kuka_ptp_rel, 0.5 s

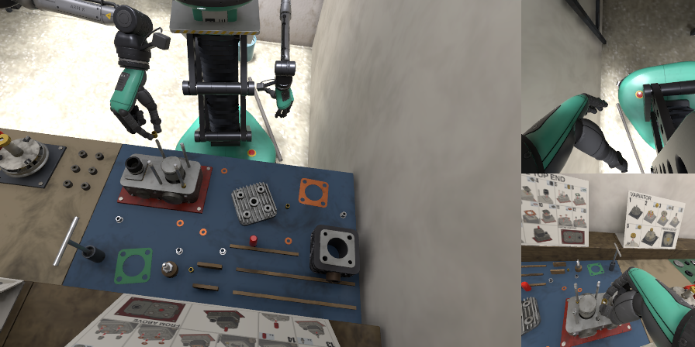R joints 91 55 -92 128 41 -84 125, 491 -130 989, 27 33 -91, 77 -63 0, 2, tips 15 34 125, 16 58 126, 7 44 72, -10 40 64, -21 39 58. L joints -48 5 0 123 1 -75 34, 73 212 636, -60 -27 -76, -63 -43 65, 96, tips 15 12 123, 21 -106 124, 4 -106 125, -13 -107 122, -28 -104 102. Torso joints 273. Base. Camera 898 66 1522, -48 8 -87, 5 100 6

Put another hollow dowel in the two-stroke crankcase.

R: PTP_REL {A1 -1.65, A2 -0.39, A3 -0.86, A4 -0.88, A5 -2.17, A6 1.10, A7 0.62}
R: GRIP(0.1)
